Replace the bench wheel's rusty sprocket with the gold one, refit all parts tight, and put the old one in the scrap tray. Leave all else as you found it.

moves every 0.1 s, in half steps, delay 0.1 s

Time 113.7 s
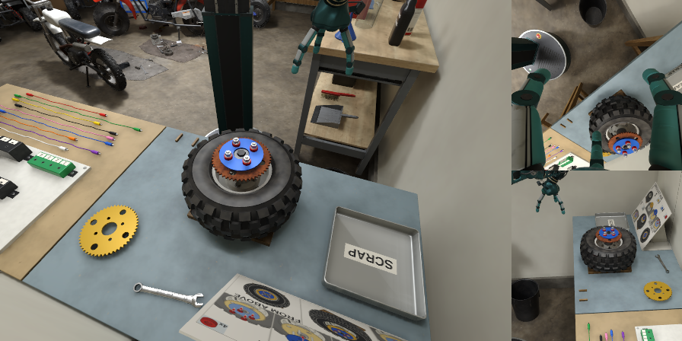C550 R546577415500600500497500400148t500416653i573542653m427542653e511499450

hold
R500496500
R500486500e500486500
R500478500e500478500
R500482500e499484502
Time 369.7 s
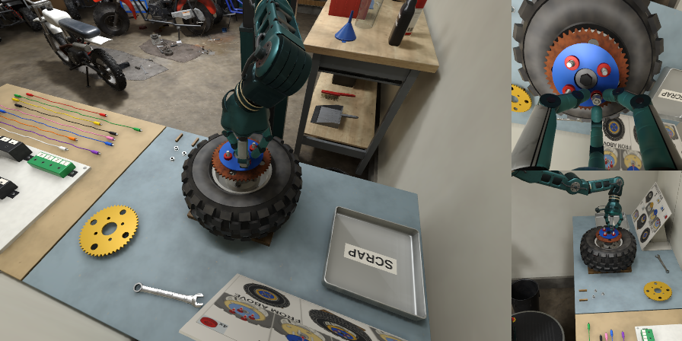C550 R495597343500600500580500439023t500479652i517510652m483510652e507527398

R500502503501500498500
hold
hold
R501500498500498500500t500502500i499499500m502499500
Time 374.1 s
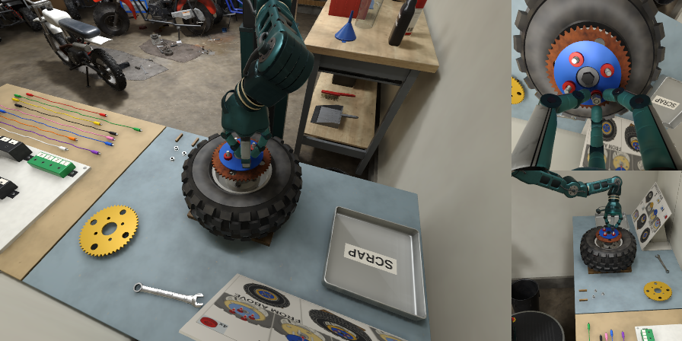C550 R495598343500600500585500447023t500480652i517510653m483510652e507531400

R499498502500514500500
hold
hold
hold
R501500498501498498500t500504500i495497500m504498500
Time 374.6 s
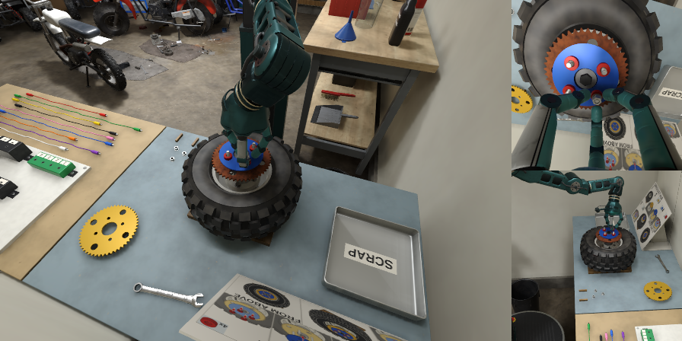C550 R495597343500600500579500439023t500480652i517510653m483510652e507526397

R500500500501496498500
R500500500500496500500t500504500i495497500m504497500
R500500500500496500500t500504501i495497500m504497500
R502500501500494500500t500504501i495497500m504497500
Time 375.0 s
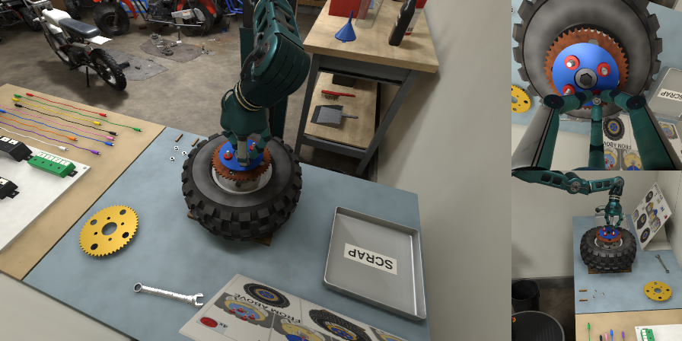C550 R495597343500600500580500440014t500484652i513507653m486508653e507526397

R500500500500494500500t500505500i499499499m501500500
R500502500500488500500t500506496i490494494m509495494
R500502500500476500500t500513492i481489488m519489488
R500500500500444500500t500518488i475486482m525486482
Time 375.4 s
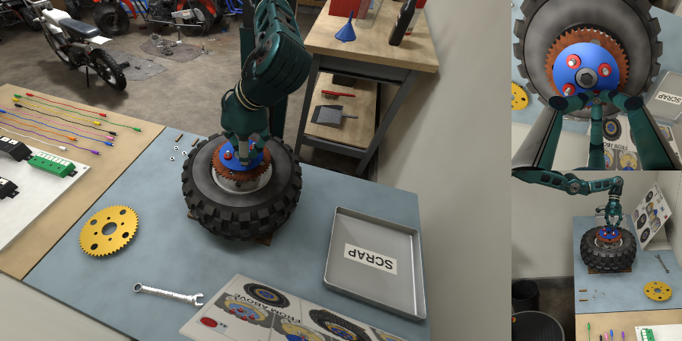C550 R495597343500600500584500445010t500487653i511506653m488507653e507528398

R500500500498412499500m524487484
R502498501497396500500t500517490
R502498501499392502500
R500500500500390500500
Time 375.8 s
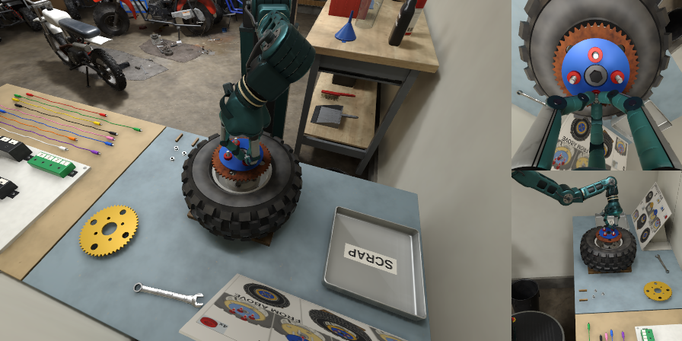C550 R495598343501600500600499501007t500488651i510506652m489506652e508543409

R500500500500390500500
R502498501497390500500
R502498501498394499500
R500498500498418499500
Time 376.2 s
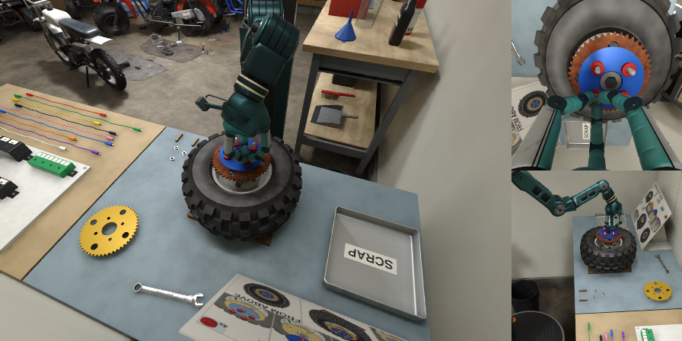C550 R495597343500600501566499575007t500488652i510506652m490506652e505554421

R500498500498448499500
R502498501500470500500
R502500501500484500500
hold
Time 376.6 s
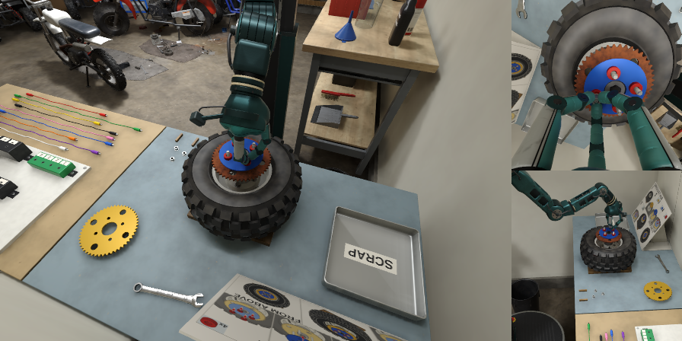C550 R495597343500600500526500596007t500488652i510506652m490506652e502556424

hold
R502498501500504500500t500514492i481489487m518490488
R503498500500510500500t500506497i492496496m507496496
R503498500500522500500t500499500i501500500m499500500
